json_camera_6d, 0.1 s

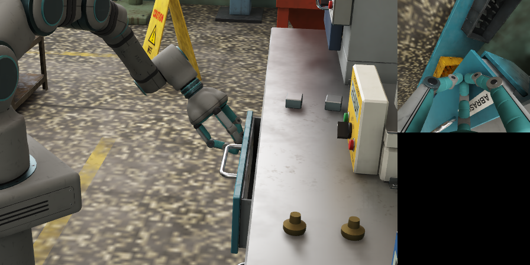R 104 34 1770, 63 78 5, 76 -59 -29, 6, tips 0 -13 179, 10 6 178, -11 7 179. Camera 1444, 1 -91 -41
{"arm": {"position": [0.104, 0.034, 1.770], "rotation": [0.191, -0.221, 0.956, 0.756, -0.588, -0.287], "gripper": 0.006, "thumb": [0.000, -0.013, 0.179], "index": [0.010, 0.006, 0.178], "middle": [-0.011, 0.007, 0.179]}}

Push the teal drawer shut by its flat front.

{"arm": {"position": [0.139, 0.036, 1.765], "rotation": [0.191, -0.224, 0.956, 0.752, -0.592, -0.289], "gripper": 0.010, "thumb": [0.000, -0.014, 0.179], "index": [0.013, 0.012, 0.181], "middle": [-0.011, 0.009, 0.180]}}
